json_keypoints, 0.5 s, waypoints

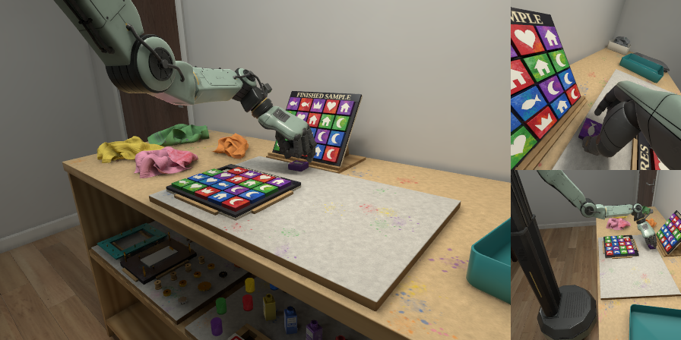R 744 19 61, 34 4 -94, 11 -99 0, 33, tips 20 20 148, 20 92 150, 8 52 90, -14 49 80. Base. Camera -26 -542 348, 68 65 -33, 68 -73 -5
{"arm": {"points": [702.7, 14.4, 173.3, 740.6, 45.5, 60.7, 746.6, -7.2, 60.6], "thumb": [19.7, 20.1, 148.3], "index": [19.8, 92.0, 149.9], "middle": [8.1, 52.3, 89.6], "ring": [-13.6, 48.5, 79.6]}, "base": [0.0, 0.0, 0.000]}

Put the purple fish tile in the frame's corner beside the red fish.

{"arm": {"points": [703.2, 14.6, 152.4, 741.7, 41.7, 39.8, 746.8, -3.2, 39.7], "thumb": [19.7, 25.1, 148.4], "index": [19.8, 87.0, 149.9], "middle": [7.4, 52.5, 89.6], "ring": [-13.6, 48.5, 79.0]}}
